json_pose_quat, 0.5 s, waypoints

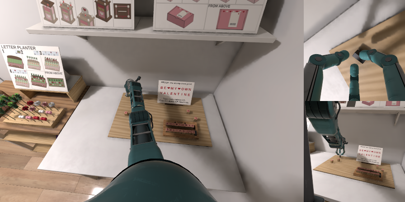R 737 230 55, 31 18 -93, -81 -47 -36, 25, tips 0 -21 152, 18 10 153, -18 10 152. Base. Camera 107 7 724, 64 6 -76, 9 -100 0
{"arm": {"position": [0.737, 0.230, 0.055], "rotation": [0.158, -0.851, 0.492, -0.091], "gripper": 0.025, "thumb": [0.000, -0.021, 0.152], "index": [0.018, 0.010, 0.153], "middle": [-0.018, 0.010, 0.152]}, "base": [0.000, 0.000, 0.000]}

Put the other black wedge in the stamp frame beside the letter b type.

{"arm": {"position": [0.738, 0.231, 0.042], "index": [0.017, 0.011, 0.153]}}
